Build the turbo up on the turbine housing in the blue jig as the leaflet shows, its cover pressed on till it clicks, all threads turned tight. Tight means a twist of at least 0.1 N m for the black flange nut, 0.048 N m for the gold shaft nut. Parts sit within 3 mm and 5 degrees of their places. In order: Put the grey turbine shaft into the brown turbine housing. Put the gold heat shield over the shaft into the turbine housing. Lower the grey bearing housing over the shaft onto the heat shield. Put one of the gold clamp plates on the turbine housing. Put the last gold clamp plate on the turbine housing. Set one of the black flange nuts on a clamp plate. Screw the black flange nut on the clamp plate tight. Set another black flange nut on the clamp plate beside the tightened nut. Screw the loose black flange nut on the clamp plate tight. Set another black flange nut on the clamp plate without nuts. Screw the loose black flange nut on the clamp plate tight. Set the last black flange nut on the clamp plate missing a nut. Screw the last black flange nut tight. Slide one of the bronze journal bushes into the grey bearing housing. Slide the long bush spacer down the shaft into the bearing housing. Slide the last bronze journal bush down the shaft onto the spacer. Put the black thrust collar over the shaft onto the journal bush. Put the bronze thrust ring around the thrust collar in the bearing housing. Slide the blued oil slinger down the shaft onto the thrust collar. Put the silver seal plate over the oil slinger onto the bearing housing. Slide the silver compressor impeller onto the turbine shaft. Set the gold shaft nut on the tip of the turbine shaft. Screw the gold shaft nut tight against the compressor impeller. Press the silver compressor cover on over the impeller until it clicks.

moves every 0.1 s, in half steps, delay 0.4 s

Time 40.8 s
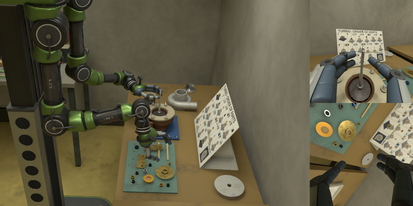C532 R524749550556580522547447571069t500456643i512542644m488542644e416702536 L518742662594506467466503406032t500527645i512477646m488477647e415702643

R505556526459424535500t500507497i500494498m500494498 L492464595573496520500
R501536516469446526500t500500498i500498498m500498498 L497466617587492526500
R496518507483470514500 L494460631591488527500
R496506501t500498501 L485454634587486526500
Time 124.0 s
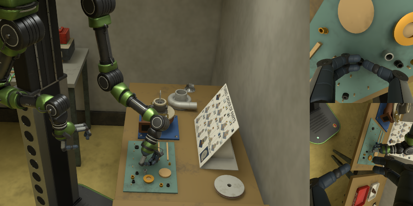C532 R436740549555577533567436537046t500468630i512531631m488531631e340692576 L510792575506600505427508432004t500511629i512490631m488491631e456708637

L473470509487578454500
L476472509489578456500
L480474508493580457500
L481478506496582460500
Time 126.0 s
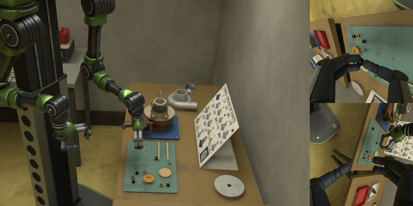C532 R436740549555577533567436537046t500468630i512531631m488531631e340692576 L497769577509578438516560578004t500511629i512490631m488491631e431707661

L486478497533582477500
L486478497533580477500
L485478498535580479500
L485478498536576480500
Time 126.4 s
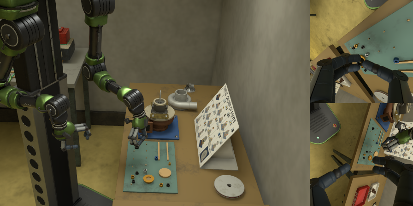C532 R436740549555577533567436537046t500468630i512531631m488531631e340692576 L494765577493587451562542566004t500511629i512490631m488491631e434708660

L485480498536572480500
L489484497529558484500
L492490500522540488500
L494494500512522495500
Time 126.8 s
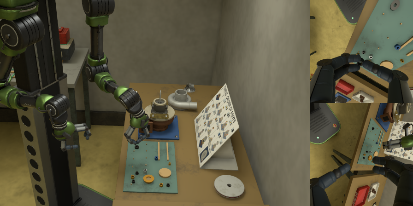C532 R436740549555577533567436537046t500468630i512531631m488531631e340692576 L492761577487596475591521535004t500511629i512490631m488491631e437709658

hold
hold
L500500500
hold
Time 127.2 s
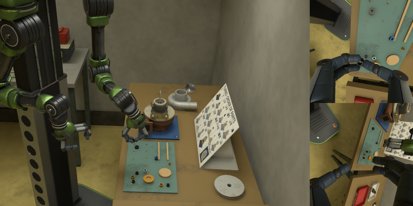C532 R436740549555577533567436537046t500468630i512531631m488531631e340692576 L490758577492600498600508501004t500511629i512490631m488491631e440709656

L500498500
R500490500e500490500 L500490500e500490500
R500472500e500474500 L500472500e499474501
R500454500e500458500 L499456501e499458501
R499446501e500450500 L499446501e500450500
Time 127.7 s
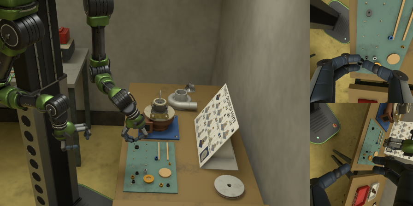C532 R436740549555577533567436537046t500468630i512531631m488531631e340692576 L490758577493600500600507497004t500511629i512490631m488491631e440709656

R499448501e500448500 L499448501e499448501
R499458501e500454500 L500458500e500454500
hold
hold
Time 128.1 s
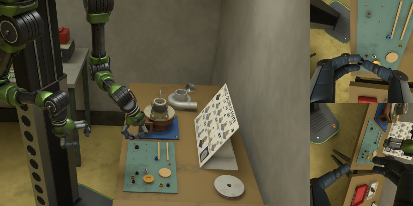C532 R436735549555577533567436537046t500468630i512531631m488531631e340689576 L490753577493600500600507498004t500511629i512490631m488491631e440705656

hold
hold
hold
B500501501
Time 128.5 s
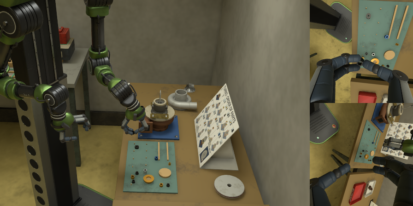C532 R436728549555577533567436537046t500468630i512531631m488531631e340681576 L489747577493600500600507498004t500511629i512490631m488491631e440698656

B498506509
B495516522
B491528537
B488539551
B485546562
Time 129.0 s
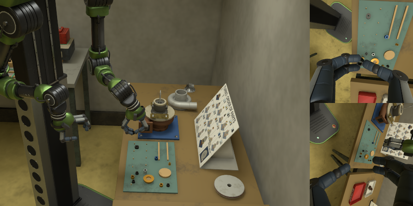C532 R436728549555577533567436538046t500468630i512531631m488531631e340681576 L490747577493600500600507498004t500511629i512490631m488491631e440698656

B483552570
B482555574
B481556576
B481553574
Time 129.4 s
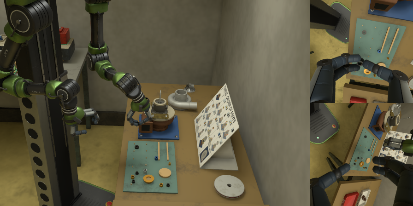C532 R445728566550577540562436545046t500468630i512531631m488531631e346681580 L495747600493600500599507510004t500511629i512490631m488491631e437697670

L496498498 B482549569
B485543560
L497498497501500499500 B489536549
B493526535
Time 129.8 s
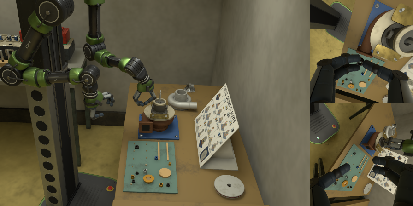C532 R457728602541577549551436558046t500468630i512531631m488531631e357680593 L499747646493600498595507531004t500511629i512490631m488491631e428698700

B496515520
hold
hold
hold
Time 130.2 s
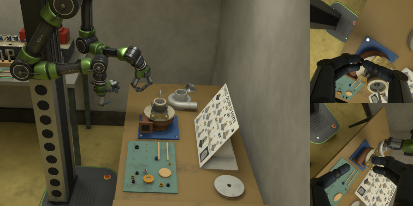C532 R460728629532577555541436565046t500468630i512531631m488531631e363681605 L494746680494600496589507546004t500511629i512490631m488491631e414698723

hold
L498500504
hold
hold
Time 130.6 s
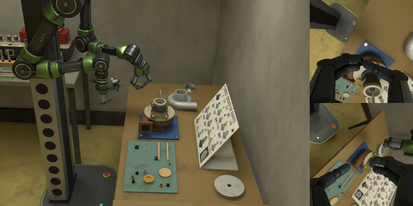C532 R461728632531577556540436566046t500468630i512531631m488531631e364680609 L493746684494600497588506548004t500511629i512490631m488491631e411698727

hold
hold
hold
L513504493
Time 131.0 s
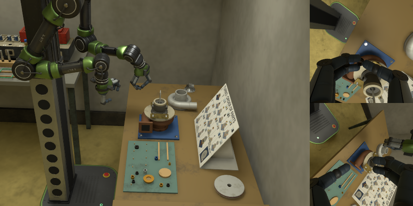C532 R461728632531577556540436566046t500468630i512531631m488531631e365680608 L493746684494600497588506548004t500511629i512490631m488491631e411698727

L530512488
L559522478
L580532469
L585538465
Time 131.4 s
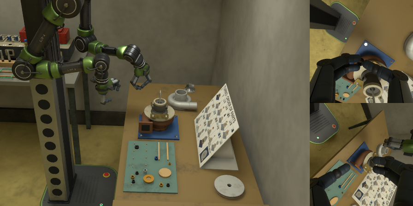C532 R461728632531577556540436566046t500468630i512531631m488531631e365680608 L493747684494600497588506548004t500511629i512490631m488491631e411698727

L572538469500498500500
L545532480
L522522491
hold
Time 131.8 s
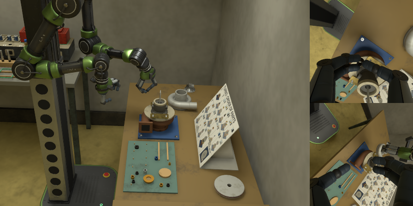C532 R461728632531577556540436566046t500468630i512531631m488531631e365680608 L504751680494600497588507548004t500511629i512490631m488491631e418698722

L499504501
hold
hold
hold
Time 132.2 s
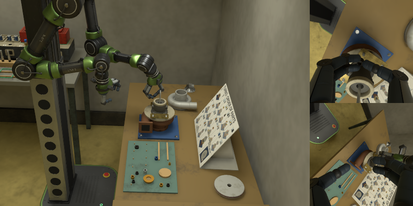C532 R461728632531577556540436566046t500468630i512531631m488531631e365680608 L512756676494600497587507548004t500511629i512490631m488491631e427698716

L500502503
L503506503
L504514504
L507520504
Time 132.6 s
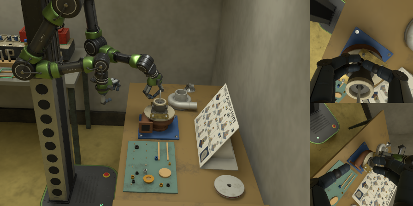C532 R461728632531577556540436566046t500468630i512531631m488531631e365680608 L511757676494600497587507548004t500511629i512490631m488491631e427698716

L504526504
L503528503
L501526501499502499500
L500522500
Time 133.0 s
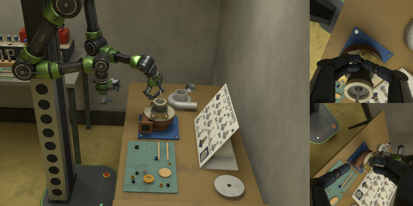C532 R461728632531577556540436566046t500468630i512531631m488531631e365680608 L512758676494600497587507548004t500511629i512490631m488491631e427697716

L499514501
L499510501
hold
hold
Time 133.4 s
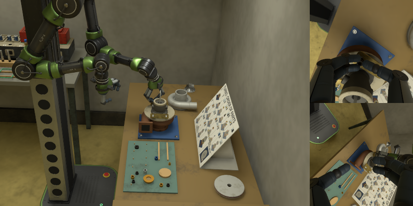C532 R461728632531577556540436566046t500468630i512531631m488531631e365680608 L513763677494600497587507548004t500511629i512490631m488491631e428697716

hold
hold
hold
hold
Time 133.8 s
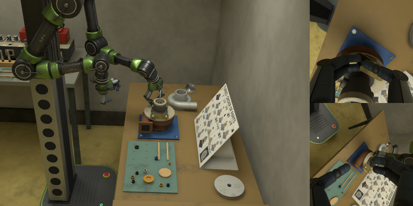C532 R461728632531577556540436566046t500468630i512531631m488531631e365680608 L513765677494600497588507548004t500511629i512490631m488490631e428697716

L497498503
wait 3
Lt500499500m500501500
Lt500501500i500499500m500499500
Lt500502500i500497500m500498500
Lt500504500i500496500m500496500
Lt500505500i500495500m500495500
Lt500509500i500491500m500489499
Lm500489499
Lm500494500
hold
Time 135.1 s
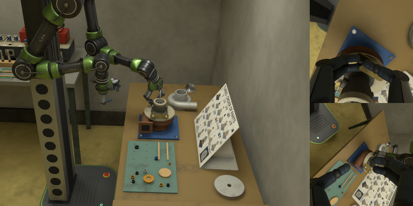C532 R461728632531577556540436566046t500468630i512531631m488531631e365680608 L513765677494600497588507548008t500513629i512488631m488488631e428697716

Lm500501500
hold
L496500501
L477498510500500503500
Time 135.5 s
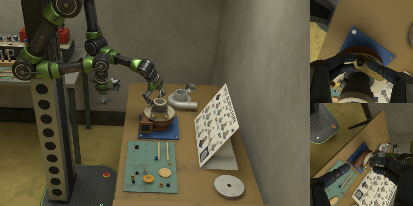C532 R461728632531577556540436566046t500468630i512531631m488531631e365680608 L513765677494600497588507548025t500521629i512480631m488478630e428697716

L460498516498500504500
L456498505
L468498486
L489498483
L508498488
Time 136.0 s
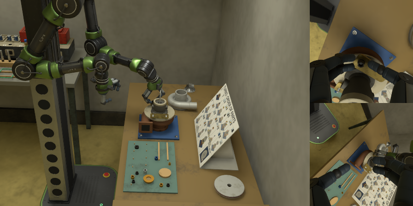C532 R461728632531577556540436566046t500468630i512531631m488531631e365680608 L511765678494600496588507548026t500522629i512479631m488479630e427698716

L517498489
L519498485
L515498478t500499500
L508498473
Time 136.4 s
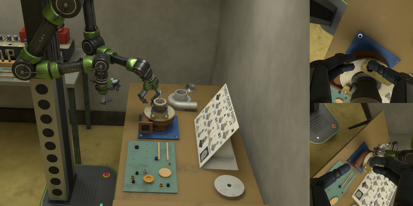C532 R461728632531577556540436566046t500468630i512531631m488531631e365680608 L506764677493600496588508548027t500523629i512479631m488479630e423698718

L500500473t500496499
L494500476t500494498
L499500479500500500500t500493498
L509500486t500492497
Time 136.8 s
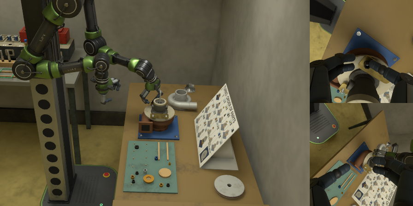C532 R461728633531577556540436566046t500468630i512531631m488531631e365680608 L509764676493600496587509548030t500526631i512479631m488479630e426698717

L518500516t500493497
L520500547t500495498
L489500556t500501500
L457500542t500503501
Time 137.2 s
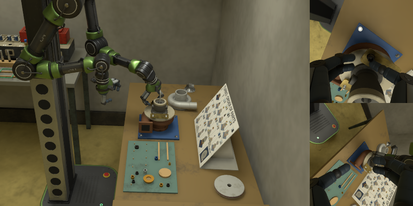C532 R461728632531577556540436566046t500468630i512531631m488531631e365680608 L510764671493600496588509548028t500524630i512479631m488479630e428697715

L452498510
L471498486t500502501
L496498481
L510500488
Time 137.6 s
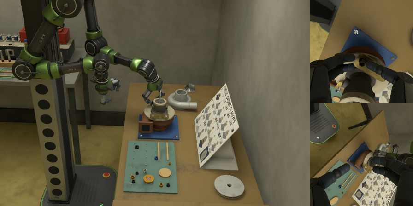C532 R461728632531577556540436566046t500468630i512531631m488531631e364680608 L511764677493600495587509548023t500519628i512479631m488479630e428697716

L517500489
L520500487
L519498477t500502501
L515498469
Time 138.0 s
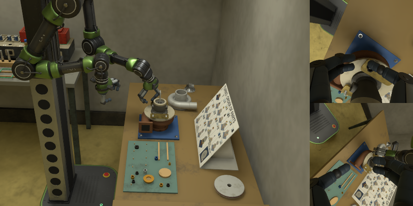C532 R460728632531577556540436566046t500468630i512531631m488531631e365680608 L506764677493600496587508548026t500522629i512479631m488479630e423698718

L504500469
L495500472t500496499
L498500477t500494498
L508500488t500493498
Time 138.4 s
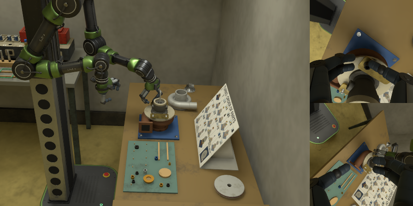C532 R460728633531577556540436566046t500468630i512531631m488531631e365680608 L509765676493600496587508549029t500525630i512479631m488479630e426698717

L519498518t500494498
L520498547
L489500556t500501500
L457500542
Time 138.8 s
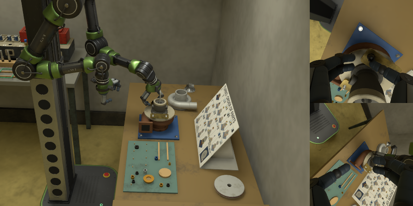C532 R461728632531577556540436566046t500468630i512531631m488531631e365681608 L510765671493600496587508548028t500524630i512479631m488479630e428697715

L453500511
L471498486
L495498480
L510500488
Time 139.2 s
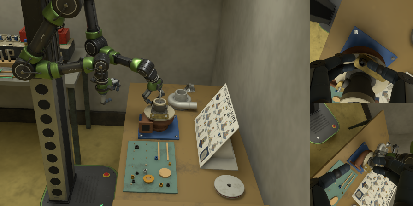C532 R461728632531577556540436566046t500468630i512531631m488531631e364680608 L511765677493600495587509548025t500521629i512479631m488479630e428697716

L519500491
L520498487
L518498478
L511498474
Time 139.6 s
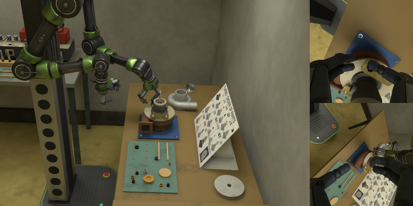C532 R460728632531577556540436566046t500468630i512531631m488531631e365681608 L506765677493600496587508548026t500522629i512479631m488479630e423698719

L501498472
L492500474t500495499
L498500477t500494498
L509500486t500493498
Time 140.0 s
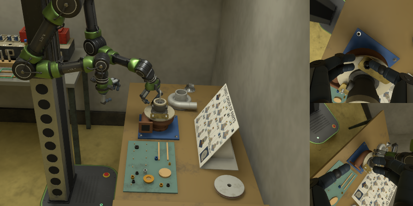C532 R461728633531577556540436566046t500468630i512531631m488531631e365680608 L509765676493600496587508548029t500525630i512479631m488479630e426698717

L519500518t500493498
L520498547t500496498
L488500555t500501500
L456500541
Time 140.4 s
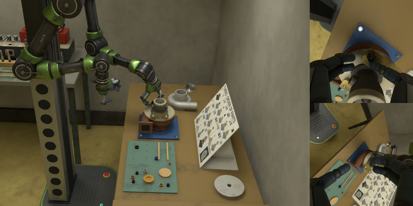C532 R461728632531577556540436566046t500468630i512531631m488531631e365680608 L510765671493600496587508548028t500524630i512479631m488479630e428697715

L452500510t500503501
L471500486
L496498481
L510500488
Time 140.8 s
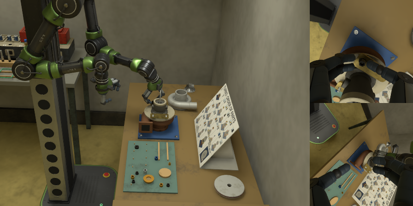C532 R461728632531577556540436566046t500468630i512531631m488531631e364680608 L511765677493600495587509548024t500520629i512479631m488479630e428697716

L519500491
L520498487
L518498478
L511498474t500499500
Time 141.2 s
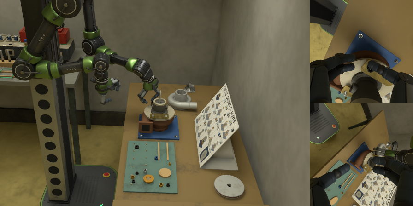C532 R460728632531577556540436566046t500468630i512531631m488531631e365680608 L506765677493600496587508548026t500522629i512479631m488479630e423698718

L501498472
L494500473t500495499
L498500477t500494498
L509500486t500493497
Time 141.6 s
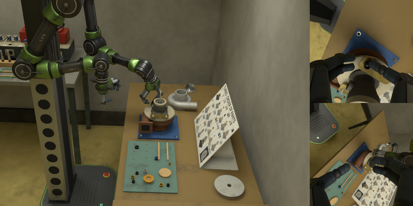C532 R461728633531577556540436566046t500468630i512531631m488531631e365680608 L509765676493600496587508548029t500525630i512479631m488479630e426698717

L515500513t500493497
L517500536
L510500540t500501500
Lt500503501
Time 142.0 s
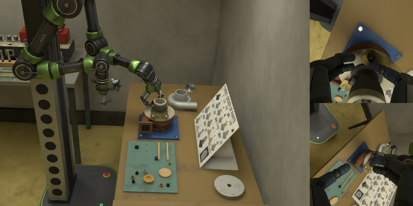C532 R461728632531577556540436566046t500468630i512531631m488531631e365680608 L510765671493600496587508548028t500524630i512479631m488479630e428697715

hold
hold
hold
L480498513
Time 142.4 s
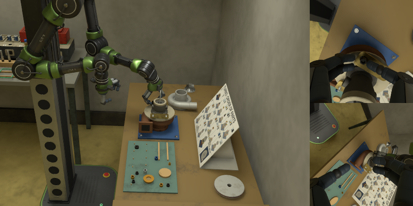C532 R461728632531577556540436566046t500468630i512531631m488531631e364680608 L512765676492600496587509548024t500520628i512479631m488479630e429697715

L462498524
L457500513
L468500492
L489500483
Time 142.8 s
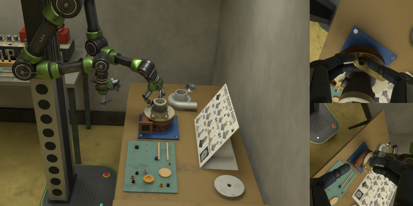C532 R461728632531577556540436566046t500468630i512531631m488531631e365680608 L512765676493600496587509548026t500522629i512479631m488479630e428697716

L508500488
L516500491
L519498485
L516498479
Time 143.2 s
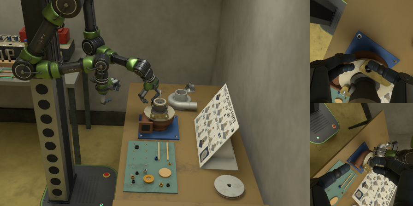C532 R461728632531577556540436566046t500468630i512531631m488531631e365681608 L506765677493600496587508548026t500522629i512479631m488479630e423698719

L511498474t500499500
L501498472t500497500
L492500474t500495499
L499500479t500493498
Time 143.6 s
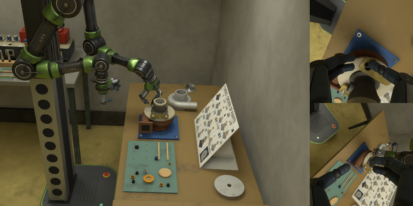C532 R461728633531577556540436566046t500468630i512531631m488531631e365680608 L508765677493600496587508548028t500524630i512479631m488479630e425698717

L510500488
L519500518t500493497
L517500547
L487500556t500501500
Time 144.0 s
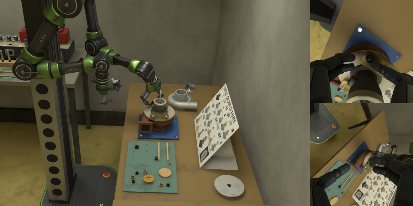C532 R461728632531577556540436566046t500468630i512531631m488531631e365680608 L510765672493600496587508548030t500526631i512479631m488479630e427697716

L456500541t500503501
L454498510
L471500486
L496498481
